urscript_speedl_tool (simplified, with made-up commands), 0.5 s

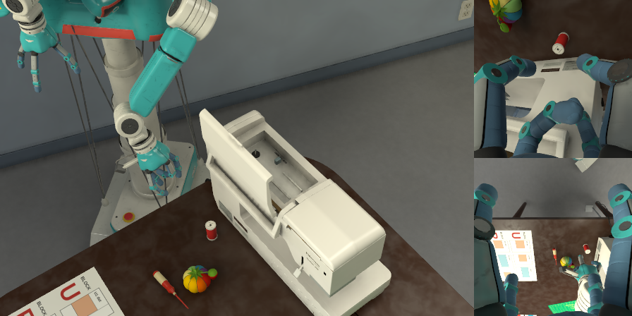R -524 1113 1235, 0 100 0, 98 0 -19, 126, tips 0 -73 123, 72 0 123, 0 72 123, -72 0 123. L -248 1372 1066, 37 91 -21, -80 42 42, 9, tips 0 40 123, 31 0 123, 0 17 79, -32 0 124. Camera 1595, -4 77 64, 100 6 0

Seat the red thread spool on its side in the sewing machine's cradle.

right: speedl(in_tool([0.000, 0.000, 0.000, 0.00, 0.00, 0.00]), a=5)
right: rq_move(0)
right: set_thumb([0.000, 0.000, 0.000])
right: set_index([0.000, 0.000, 0.000])
right: set_middle([0.000, 0.000, 0.000])
right: set_ring([0.000, 0.000, 0.000])
left: speedl(in_tool([-0.055, 0.062, 0.217, 0.68, 0.07, 0.19]), a=5)
left: rq_move(237)
left: set_thumb([0.000, 0.000, 0.000])
left: set_index([0.000, 0.000, 0.000])
left: set_middle([0.000, 0.000, 0.000])
left: set_ring([0.000, 0.000, 0.000])
